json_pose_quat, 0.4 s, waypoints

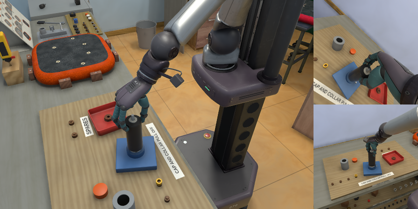R 482 230 949, 1 1 -100, 98 19 1, 40, tips 14 18 124, 24 72 125, 6 74 125, -10 43 56, -22 42 51. Camera 596 759 1478, -25 -72 -65, -94 34 0
{"arm": {"position": [0.482, 0.230, 0.949], "rotation": [0.001, 0.636, 0.772, 0.008], "gripper": 0.040, "thumb": [0.014, 0.018, 0.124], "index": [0.024, 0.072, 0.125], "middle": [0.006, 0.074, 0.125], "ring": [-0.010, 0.043, 0.056], "little": [-0.022, 0.042, 0.051]}}

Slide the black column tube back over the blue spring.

{"arm": {"position": [0.482, 0.230, 0.950], "rotation": [0.001, 0.635, 0.772, 0.006], "gripper": 0.044, "thumb": [0.015, 0.015, 0.124], "index": [0.024, 0.076, 0.125], "middle": [0.006, 0.077, 0.125], "ring": [-0.011, 0.042, 0.056]}}
